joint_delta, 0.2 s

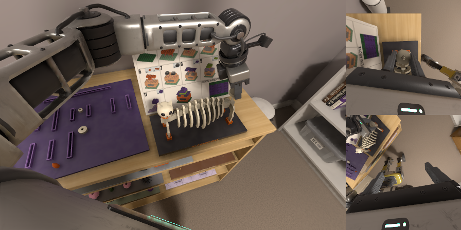R joints 168 40 -127 86 -37 115 -141, 316 -251 553, 0 0 -100, 0 -100 0, 110. L joints 83 8 -88 71 -94 68 -9, 517 -71 157, 11 -34 -94, -95 -32 0, 37. Torso joints 481. Base. Head 17 53. Camera 111 21 506, 58 17 -80, 29 -96 0

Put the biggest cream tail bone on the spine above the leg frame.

L477497488490486478494464 B500500500
